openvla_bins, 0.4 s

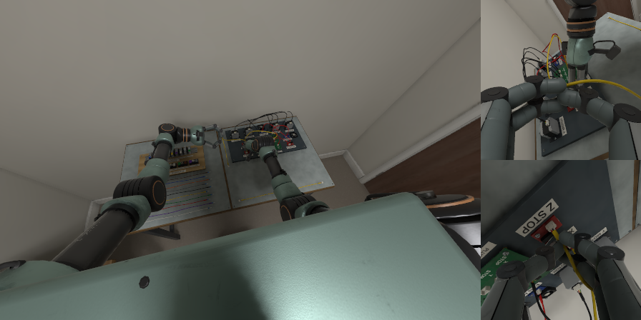R 42 -67 915, -25 1 97, -87 -43 -22, 0, tips 0 -4 145, 12 6 148, -12 3 146. L -84 -111 755, 93 -2 37, -3 99 12, 0, tips 0 5 130, 12 -3 131, -12 -3 131. Base. Camera 812, 0 -51 -86

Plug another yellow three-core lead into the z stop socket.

128 128 128 128 128 128 22 128 112 130 128 144 129 128 141 129 128 128 128 128 128 128 1 128 128 128 128 128 128 128 128 128 128 128 128
